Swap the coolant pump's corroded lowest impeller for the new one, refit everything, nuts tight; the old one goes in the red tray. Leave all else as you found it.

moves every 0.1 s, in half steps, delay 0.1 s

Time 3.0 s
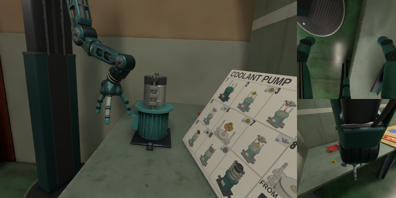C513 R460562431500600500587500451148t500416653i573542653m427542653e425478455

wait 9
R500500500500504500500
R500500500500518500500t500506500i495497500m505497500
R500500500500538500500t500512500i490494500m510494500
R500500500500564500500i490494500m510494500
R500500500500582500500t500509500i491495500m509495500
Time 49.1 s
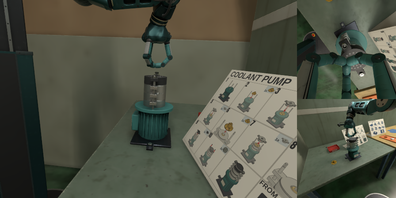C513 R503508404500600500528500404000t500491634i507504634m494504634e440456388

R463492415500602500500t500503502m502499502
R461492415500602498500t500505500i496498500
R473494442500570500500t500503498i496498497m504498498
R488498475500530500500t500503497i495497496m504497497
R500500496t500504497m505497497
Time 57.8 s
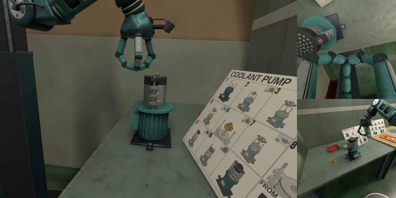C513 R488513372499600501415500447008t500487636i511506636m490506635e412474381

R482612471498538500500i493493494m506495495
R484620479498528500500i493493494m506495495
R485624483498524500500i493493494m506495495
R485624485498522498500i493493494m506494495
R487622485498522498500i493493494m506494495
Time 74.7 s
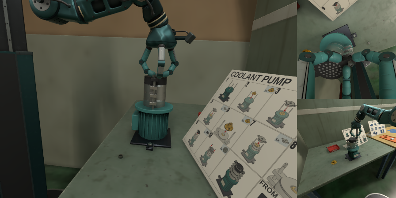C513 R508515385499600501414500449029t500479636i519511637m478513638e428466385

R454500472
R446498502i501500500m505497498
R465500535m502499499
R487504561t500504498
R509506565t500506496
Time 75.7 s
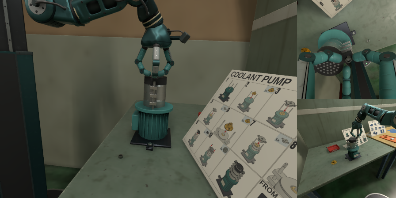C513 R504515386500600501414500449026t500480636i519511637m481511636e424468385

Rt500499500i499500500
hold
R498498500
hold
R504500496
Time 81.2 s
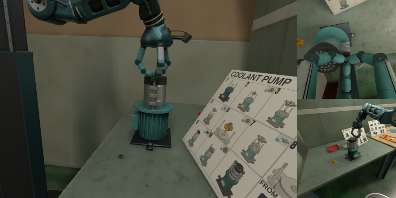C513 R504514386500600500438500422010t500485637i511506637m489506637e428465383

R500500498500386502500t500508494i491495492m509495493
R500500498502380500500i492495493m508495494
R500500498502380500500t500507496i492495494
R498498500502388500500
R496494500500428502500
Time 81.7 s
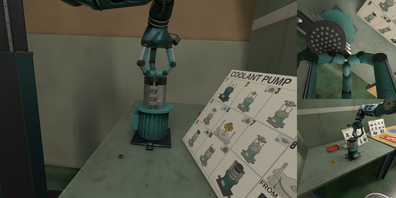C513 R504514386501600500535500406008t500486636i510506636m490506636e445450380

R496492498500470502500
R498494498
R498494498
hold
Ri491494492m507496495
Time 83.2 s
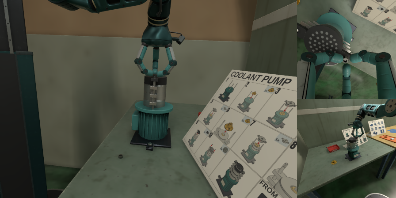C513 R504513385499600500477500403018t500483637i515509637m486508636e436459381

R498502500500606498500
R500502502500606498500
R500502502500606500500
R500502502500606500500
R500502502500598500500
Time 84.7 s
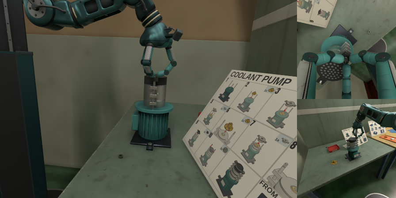C513 R504514386500600500401500489012t500486637i513507637m487507636e422470388

R500500500500488502500t500499499i496497500m499500500
R498500498500454502500i496497500
R500500498500418500500i499500499m501499499
R500502500500398500500t500504498i497498497m505497497
R500502500502392500500t500507496i495497494m508495495
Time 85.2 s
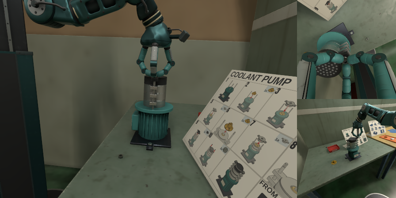C513 R504514385499600500419499442011t500484636i510506636m488507636e426467385

R500500500502392500500t500508496i493496494m509495495
R500500500500394500500
R500500500500394500500
R500500500502394500500i493495495
R498500500502394500500m507495495
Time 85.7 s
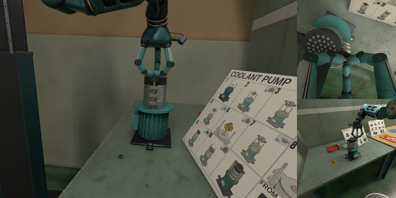C513 R504514385500600500502500400009t500485636i510506636m489506636e440456380

R498500500500400500500
R498496500500436500500
R498494500
R498494498500496500500t500504497i494495495m505496496
Rt500503497i495496495m504497497
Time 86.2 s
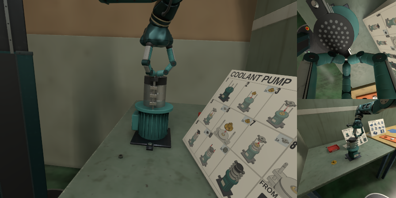C513 R504513386500600500548500412008t500487636i510506637m490506636e448447380

Ri494495495m504497497
Rt500504497i493495494m505497496
R498498498500504500500t500505497i492494493m506496495
R498494498500518500500i492494493
R498488498500536500500i492494493
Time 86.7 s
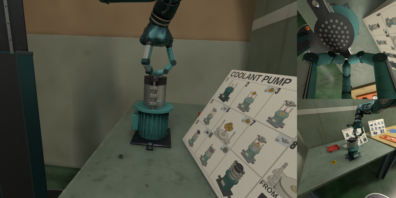C513 R504513386500600500544500410008t500487636i510506636m490506636e447448380

R496482496500558500500t500503498i494495495m503498497
R487480493500576500500i494495495
R467482485500588500500i494495495m504497497
R448484476500592500500t500504497i494494494m505497496
R435488471500596500500i493494494m506496496
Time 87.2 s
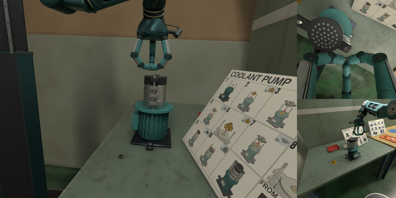C513 R498508382500600500478500402008t500487636i510506636m490506636e431463379

R433492469500598500500t500505497i493494493
R435510471500594500500i493493493
R442532473500588500500i493493493
R452564480500574500500i493493493
R463588485498558500500i493493493
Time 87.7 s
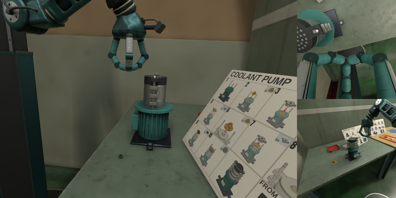C513 R482513375500600501414501449008t500487636i510506636m490506636e407476383

R475606488498540500500i493493493
R483616493498526500500i493493493
R488622495500518500500i493493493
R488622497500516500500i493493493
R488620497498516500500i493493493
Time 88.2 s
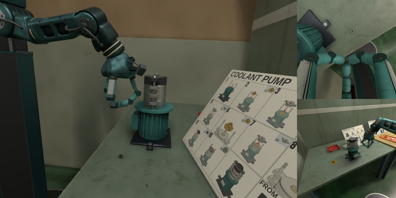C513 R477543373499600501404500473008t500487636i510506636m490506636e398478386

R488616497498516498500i493493493
R490602499500512498500i493493493
R494586498500510498500i493493493
R498562498i493493493
R498540500498502500500i493493493
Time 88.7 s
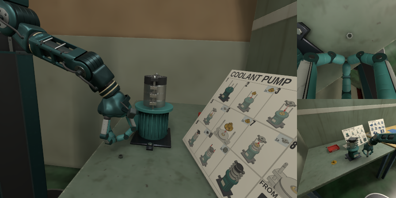C513 R475568373500600501401500483008t500487636i510506636m490506636e402477385

R498520500i493493493
Rt500503498i495494495m504498497
Ri495494495
Ri495494495
Ri495494495
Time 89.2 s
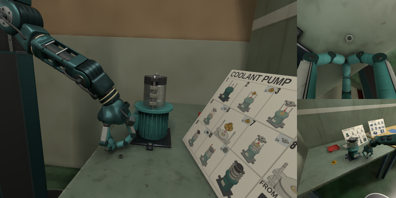C513 R475570373500600500401499484008t500487636i510506636m489506636e404477385

Ri495494495
R500500502i495494495
R500500504i495494495
Ri495494495
Ri495494494
Ri495494494
Ri495494495m503498498
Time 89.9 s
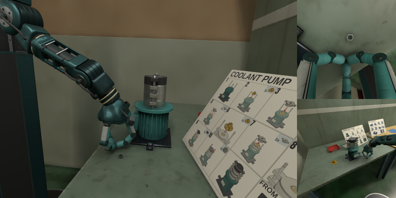C513 R475570373500600500401499483008t500487636i510506636m489506636e404477385

R500502500i495494495
R500508500i495494495
R500512500i495494495
R500514500i495494495
R500510500i495494495
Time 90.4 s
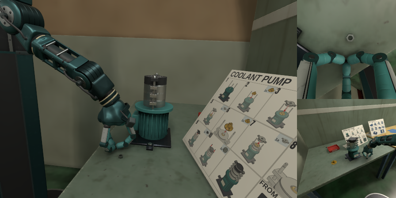C513 R475572373500600500401500484008t500487635i510506636m489506636e406476384

Rt500504498i494493494m504497497
Ri493493494m505497497
Ri493492493m506496496
Rt500505498i493493494
Rt500502499i496496497m503498498
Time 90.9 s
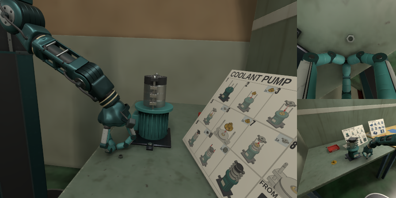C513 R475572373500600500401500484008t500487635i510506635m489506635e406476384

Rt500500501i499500500m501500500
Rt500499500i501500500m499500500
R500506500t500498500i502501500m498501500
Rt500497500i503501500m497501500
Rt500496500i503502500m497502500
Rt500495500i504502500m496502500
Rt500495501i504502501
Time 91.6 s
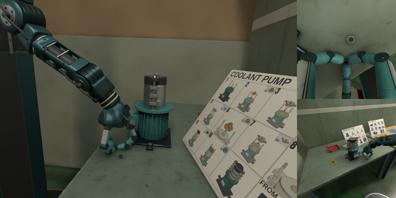C513 R475573373500600500401500484016t500483635i513507635m486508635e406476384

Rt500496501i504502501m498501501
hold
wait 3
Rt500500501
R500496500i500500501
R500486500t500501501
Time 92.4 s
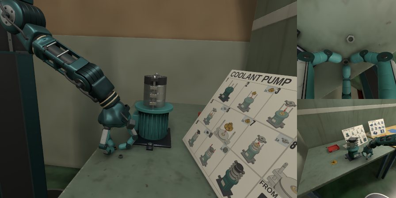C513 R475572373499600500401499483022t500479636i516509635m484509635e406476384

R500474500502502498500
R500464500i501500500
R498466500500500500500m499500501
R500472500
R500484500
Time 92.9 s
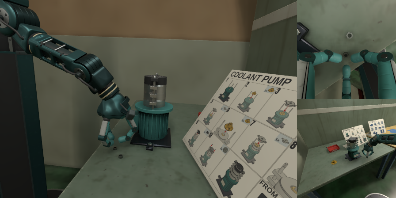C513 R475565373500600500401500484022t500480636i517510636m484509636e400478386

hold
hold
R500484500t500497500i503502500m497502500
R502462500500498500500t500492500i508504500m492505500
R504438502t500487502i512507502m488507502
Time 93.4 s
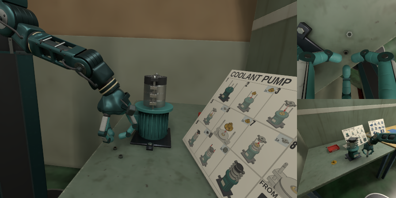C513 R475560373500600500401500483028t500477636i519511636m481511636e398478386

R504420504500498500500t500486507i515509510m485509510
R504402504500496500500t500482516i516509516m488507514
R506390504t500481514i515509513m484509513
R508384503500496502500t500484508i513508507m486508507
R506382504500494502500m490506503
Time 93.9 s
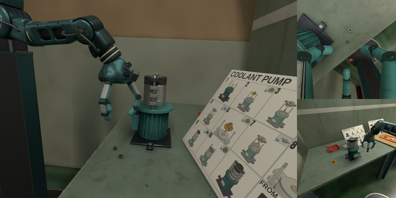C513 R476534374501600500402501481079t500451652i542524652m459524652e395479387

R508384503500494502500t500496500
R513384507502492502500
R526396518502484502500t500499500
R539410531500474502500
R556436548500460500500
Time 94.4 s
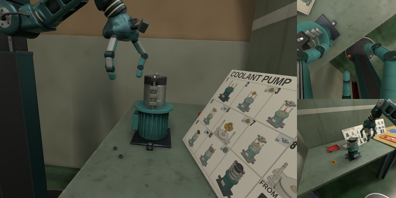C513 R481507378500600500405500469090t500447652i546527652m454526652e406476385

R571460561500450500500
R580482568500444500500
R580494570500444500500
R567506563502450500500
R552512552502460500500
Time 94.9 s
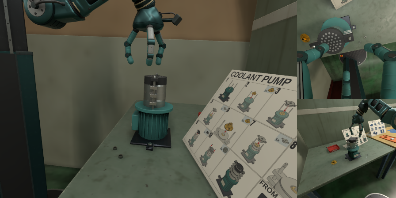C513 R500502394499600500430499429090t500447652i546527652m454526652e427467387

R535516535502474498500
R520514520502484498500
R509510509
hold
hold
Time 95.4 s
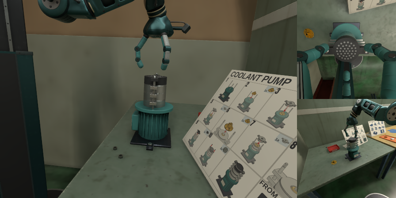C513 R506505400500600500440500420090t500447652i546527652m454526652e431464389

R498500500500500500500
hold
Rt500495501i504502501m496502501
Rt500486502i513507502m487507502
Rt500474501i521512501m479512501
Rt500474499i523513499m478513499
Rt500484498m484509498
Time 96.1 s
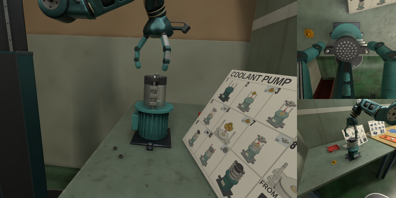C513 R506505400500600500440500420126t500428654i561535654m439535654e431464389

Rt500493498
Rt500497499
Rt500498500
hold
R500502500t500507500i497499500m502499500
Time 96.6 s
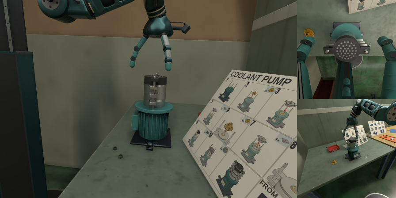C513 R506505400500600500440500420148t500415652i573542652m427542653e431464389

R500516498t500513500i493496500m507496500
R500532498t500512500i490494500m510494500
R500542500t500509500i490494500m510495500
R500544500t500506500i490494500m509495500
R500538500t500505500i490494500m509495500
